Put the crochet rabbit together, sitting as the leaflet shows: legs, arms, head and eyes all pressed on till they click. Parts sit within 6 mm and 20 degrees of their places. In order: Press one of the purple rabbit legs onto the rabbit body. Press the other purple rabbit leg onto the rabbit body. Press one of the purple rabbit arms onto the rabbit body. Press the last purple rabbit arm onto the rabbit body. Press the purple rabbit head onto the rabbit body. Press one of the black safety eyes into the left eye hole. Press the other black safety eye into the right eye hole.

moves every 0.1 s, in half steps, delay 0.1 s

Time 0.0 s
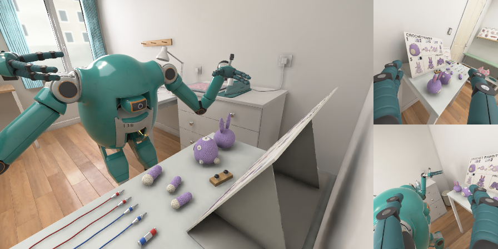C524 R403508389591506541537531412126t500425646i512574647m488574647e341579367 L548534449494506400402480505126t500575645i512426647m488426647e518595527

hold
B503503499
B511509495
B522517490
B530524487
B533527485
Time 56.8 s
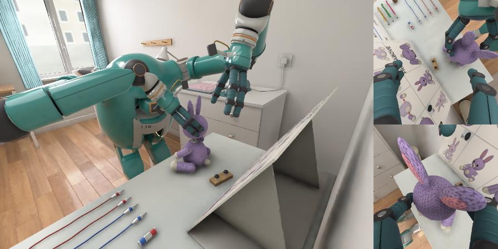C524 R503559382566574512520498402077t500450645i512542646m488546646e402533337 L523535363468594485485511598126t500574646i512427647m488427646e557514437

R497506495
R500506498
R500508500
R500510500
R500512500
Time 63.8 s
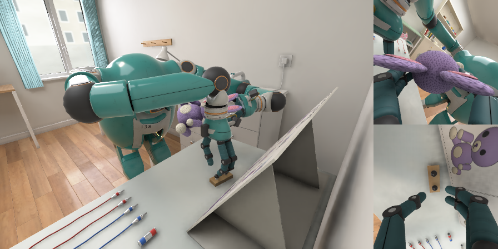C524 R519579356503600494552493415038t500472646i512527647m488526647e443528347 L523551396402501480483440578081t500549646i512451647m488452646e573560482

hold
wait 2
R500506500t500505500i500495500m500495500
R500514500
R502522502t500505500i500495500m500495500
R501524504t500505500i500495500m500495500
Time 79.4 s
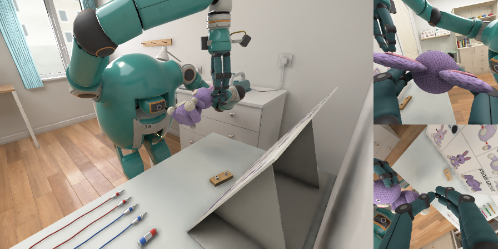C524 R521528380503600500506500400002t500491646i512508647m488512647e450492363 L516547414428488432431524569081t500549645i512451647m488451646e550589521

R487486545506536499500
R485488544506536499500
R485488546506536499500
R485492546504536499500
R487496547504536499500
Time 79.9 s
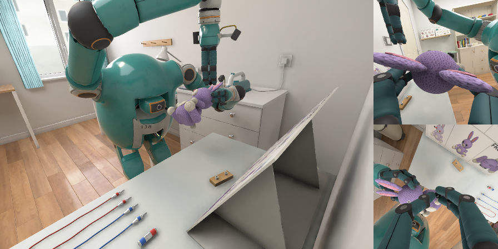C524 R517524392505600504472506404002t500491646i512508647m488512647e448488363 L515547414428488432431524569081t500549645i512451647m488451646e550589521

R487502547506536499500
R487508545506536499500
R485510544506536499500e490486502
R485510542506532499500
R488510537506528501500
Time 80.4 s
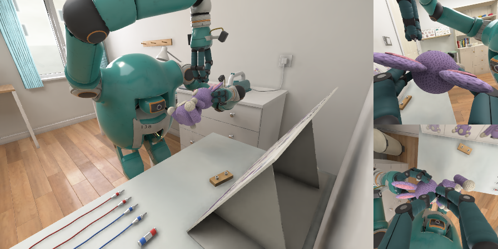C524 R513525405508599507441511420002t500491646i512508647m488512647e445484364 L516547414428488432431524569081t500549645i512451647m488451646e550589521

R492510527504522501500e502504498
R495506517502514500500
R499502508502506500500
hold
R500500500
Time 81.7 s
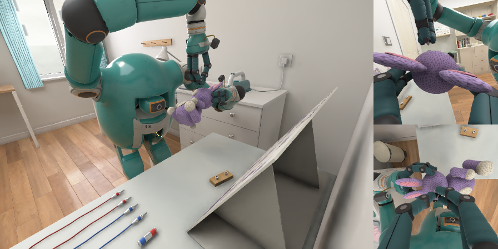C524 R512529411510599511430515430002t500491646i512508647m488512647e446486363 L515547414428488432431524569081t500549645i512451647m488451646e550589521

R503512505502500500500
R502510502
R502508500
R500508502
R499508504
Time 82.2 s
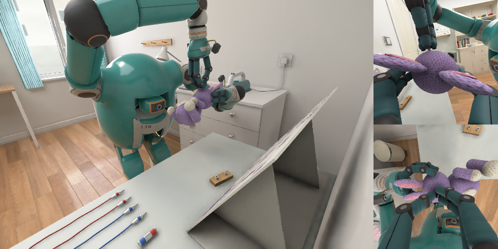C524 R513532412510599512430516430002t500491646i512508647m488512647e447487363 L515547415428489432431524569081t500549645i512451647m488451646e550589521

R499506504
hold
hold
Rt500503499i500499500m500494498
Rm500494497
hold
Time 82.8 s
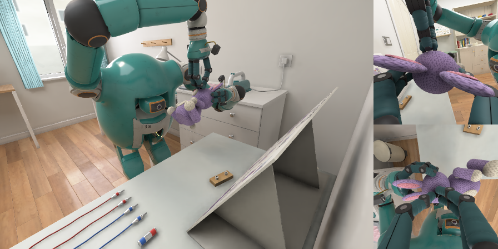C524 R513532412510599512430516430002t500491646i512508647m488512647e447488363 L516547415428488432431524569081t500550645i512451647m488452646e550589521

hold
R500500500t500501499m500499500
R500498498t500499500i500501500m500502501
Rt500497500i500502500m500504501
R500498500t500496500i500504500m500505501 L498500500
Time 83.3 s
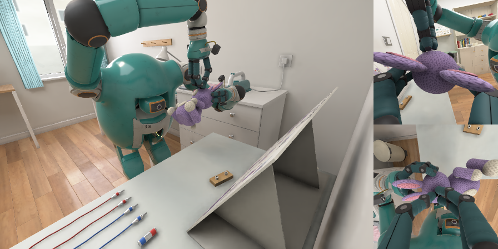C524 R513532412510599512430516430000t500491645i512507646m488510646e447487363 L516547414428488432431524569081t500550645i512451647m488452646e550589521

R498492500t500495500i500505500m500506500
R498486498t500494500i500506500m500506500
R497486495t500496500m500502500
R495492495m500499500
R497496495
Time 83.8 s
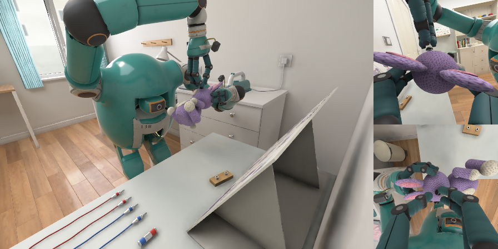C524 R512530412510599512430516430014t500484645i512514646m488517647e446487363 L515547414428488432431524569081t500549645i512451647m488452646e550589521

hold
hold
hold
hold
R489498492
R478498485
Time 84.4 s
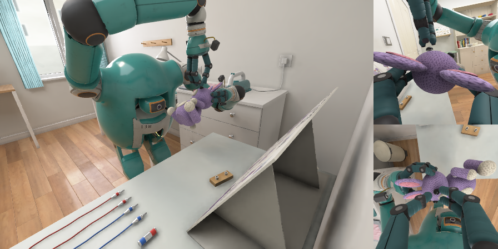C524 R511529411510599512430516430014t500484645i512514646m488515646e445487362 L515547415428488432431524569081t500549645i512451647m488452646e550589521

R476502484
R482508487
R493510495
R500508500
R504506503
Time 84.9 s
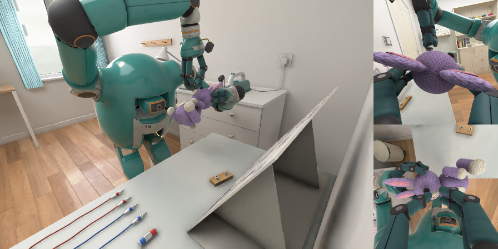C524 R508531408510599512430516430014t500484645i512514646m488515646e441488359 L515547414428488432431524569081t500549645i512451647m488452646e550589521

R504502501
R504500501
R504500501
R504502503
R504504503
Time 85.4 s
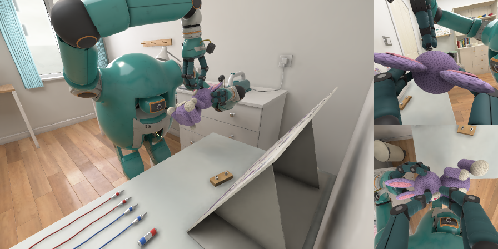C524 R509531408510599512430516430013t500485645i512514646m488515646e442488360 L515547414428488432431524569081t500550645i512451647m488452646e550589521

R502506500
R502508500
Rt500499501
R500506500
L500498500498500500500
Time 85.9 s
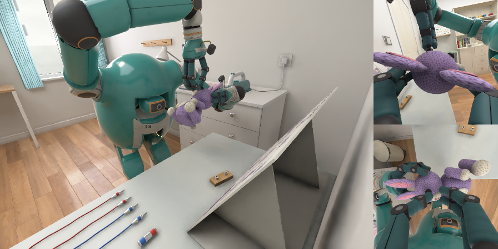C524 R509532409510599512431516430011t500486645i512514646m488515646e443488359 L515548415428489432431523569081t500550645i512451647m488452646e550589521

Rt500497502
hold
R500504500t500496502 L498496500
R500502500
R500502500
R500500500t500496501
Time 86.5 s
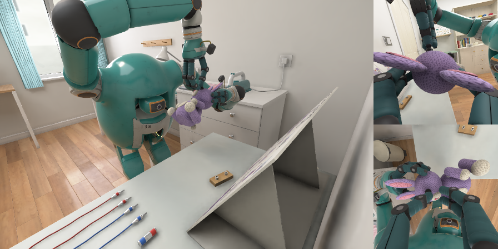C524 R509532409510599512431516430012t500486645i512514646m488515646e443488359 L515547415428488432431524569081t500550645i512451647m488452646e550589521

R500498500t500496501
R500496498t500496501
R500494498
R498486498 L499500494501504496500
R496480497t500502499 L498502490503508490500
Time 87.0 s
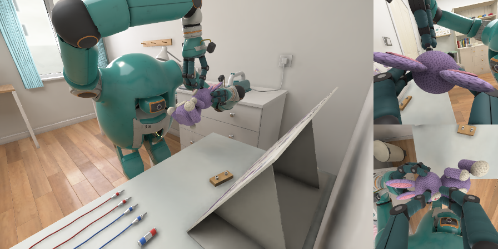C524 R509530408510599512430516430016t500482646i512514646m488515646e442487360 L515547414427489433433525570081t500549645i512451647m488452646e551588520

R491478495 L497504481507512483500
R483478491 L493504477508516477500
R474482488e471488492 L492502472508516473500
R464488484t500501500 L492502471508518471500
R460494484 L492502472508518473500
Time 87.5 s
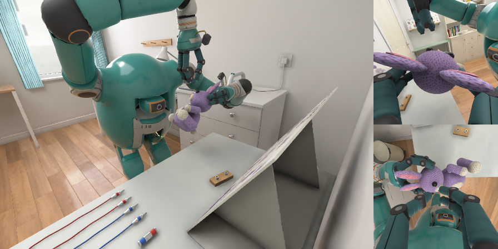C524 R503525405510599512431516430014t500484645i512514646m488515646e437485358 L513548408418511444450532580081t500549645i512451647m488452646e563578507

R458496483 L492502472508518473500
R458498483 L492502471508518471500
R458498483 L492500471508518471500
R458500483 L492500472510518471500
R458500483 L492502472510518471500
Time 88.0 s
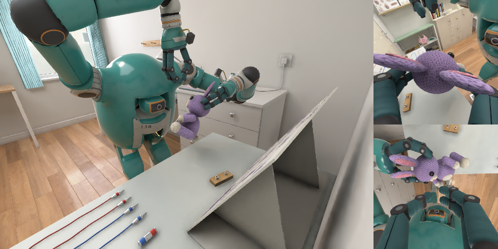C524 R491524401510599512431516430013t500484645i512514646m488515646e426486353 L511549400416539461474535590081t500549645i512451647m488452646e572565487

R458500483 L492502471508518471500
R458500485 L492502471508518473500
R460500486e457500491 L490502470508518473500
R464500486 L490502470508520471500
R469500489 L490500472508520471500
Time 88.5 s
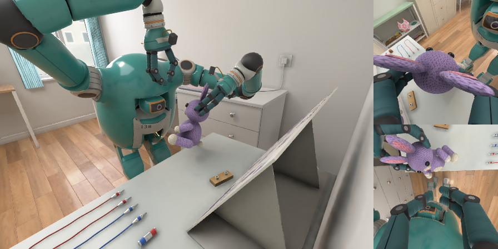C524 R480524396510599512430516430013t500484645i512514646m488515646e414487350 L509551393425563481500530595081t500549645i512451647m488452646e572553466

R473500490 L488500472508518471500
R479498491 L488502470508518471500
R483498493 L490502470508518473500
R486500496 L490504470508518473500
R490500497 L490506472508518473500
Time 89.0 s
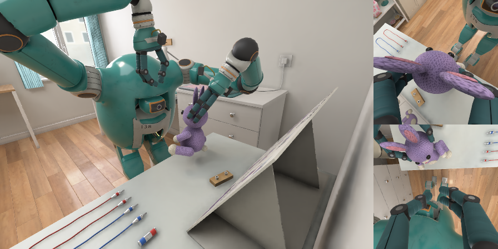C524 R475524394510599512431516430013t500484645i512514646m488515646e409488348 L506552385443582499524518596081t500549645i512451647m488452646e565541446

L489514476506516475500
L491524478505512479500
L496528487502508488500
L498528498
L500524502
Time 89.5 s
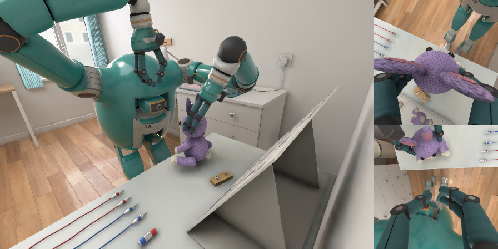C524 R474524394510599512431516430013t500484645i512514646m488515646e408488348 L505558381456590508536509593081t500549645i512451647m488452646e559538438

L500518500500498500500
L500514500
L500512500
L500510500
L500508500
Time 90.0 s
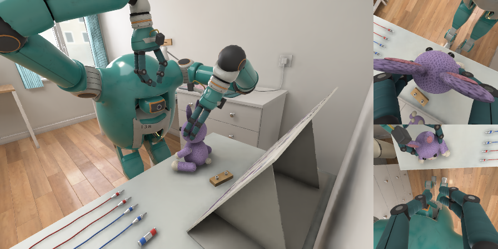C524 R474524394510599512431516430013t500484645i512514646m488515646e408488348 L505562381456590507535509593081t500550645i512451647m488452646e560540439

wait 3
Lt500486500i500511499m500511500
L500502500t500499500i500500501m500500501
Lt500501500i500499500m500498500
L500498500t500502500i500497500m500497500
L504488501t500503500i500497500m500497500
L512474498t500508500i500492500m500493500
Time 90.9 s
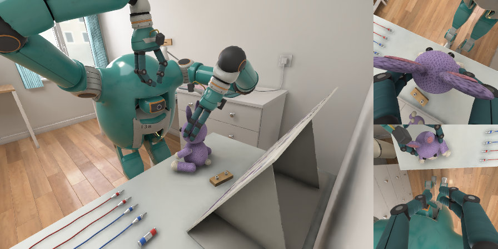C524 R474524394510599512430516430013t500484645i512514646m488515646e408488348 L505562381456590508535509593086t500552645i512449647m488449646e560540439

L523454495t500515500i500485500m500486500
L531438493t500518500i500483500m500483500
L539430496t500511500e504440501
L544430503t500505500e509432509
L549440513500500498500t500501500i500499500e513448520
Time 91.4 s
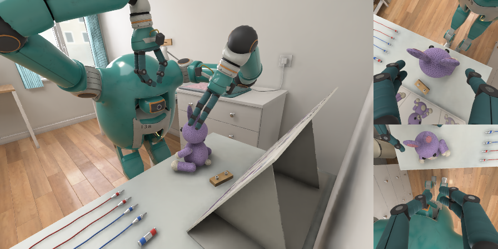C524 R474524394510599512430516430013t500484645i512514646m488515646e408488348 L513547380456590507535509593123t500571646i512430647m488431647e561527440

L545460523
L535478522
L524488516
L511496508
L502500502
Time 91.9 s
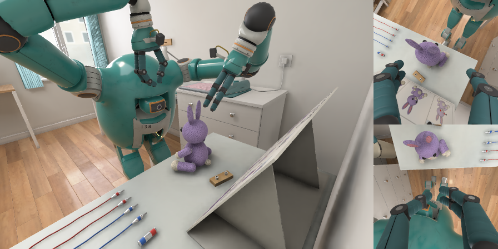C524 R474524394510599512431516430013t500484645i512514646m488515646e408488348 L523539385457590507535509593125t500571645i512429647m488430647e564523444

hold
L500500500
hold
hold
hold
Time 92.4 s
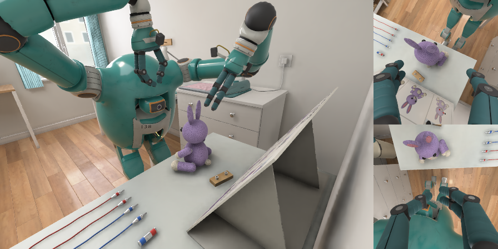C524 R474524394510599512430516430013t500484645i512514646m488515646e408488348 L523539385457590508535509593125t500571645i512429647m488430647e564523444

hold
hold
hold
hold
hold
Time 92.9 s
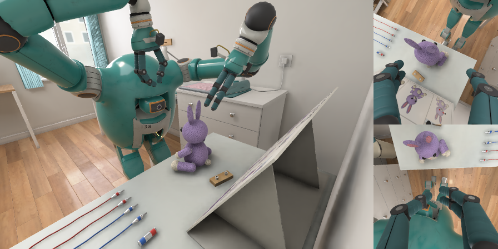C524 R474524394510599512431516430013t500484645i512514646m488515646e408488348 L523539385457590508535509593125t500571645i512429647m488430647e564523444

done
